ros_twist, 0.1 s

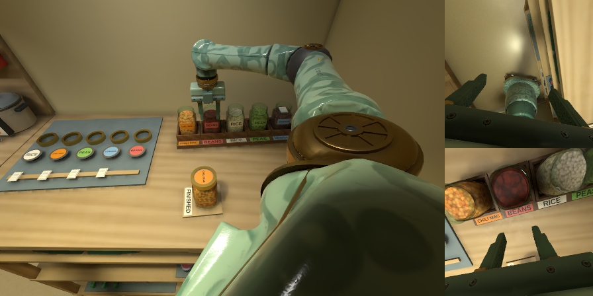R 428 -555 163, -2 -1 -100, -83 -56 2, 46. L 570 149 186, -3 0 -100, 0 -100 0, 110. Base. Head -59 45. Camera 88 -71 580, 36 -61 -70, -86 -51 0

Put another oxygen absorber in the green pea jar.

right_twist: {linear: {x: 0.129, y: 0.185, z: -0.077}, angular: {x: 0.00, y: 0.00, z: 0.00}}
right_gripper: {position: 0.046}
left_twist: {linear: {x: 0.000, y: 0.000, z: 0.000}, angular: {x: 0.00, y: 0.00, z: 0.00}}
left_gripper: {position: 0.110}
cmd_vel: {linear: {x: 0.000, y: 0.000}, angular: {z: 0.00}}
head: {pan: 0.00, tilt: 0.00}
